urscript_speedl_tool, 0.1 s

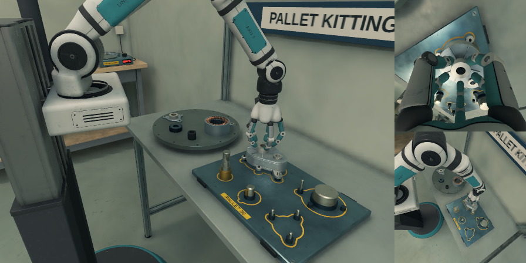R 234 432 793, 2 100 -1, 65 -2 -76, 51, tips 0 -33 146, 32 -10 146, 19 27 146, -20 28 146, -31 -10 146. Base. Camera 497, 0 44 90, 100 0 0

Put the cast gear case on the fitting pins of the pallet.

speedl(in_tool([-0.011, -0.191, -0.066, 0.00, 0.01, -0.09]), a=5)
rq_move(146)
set_thumb([0.000, 0.000, 0.000])
set_index([-0.003, 0.010, 0.001])
set_middle([-0.006, -0.010, 0.002])
set_ring([0.012, -0.020, 0.001])
set_little([0.014, 0.012, 0.002])
set_base([0.000, 0.000, 0.00])
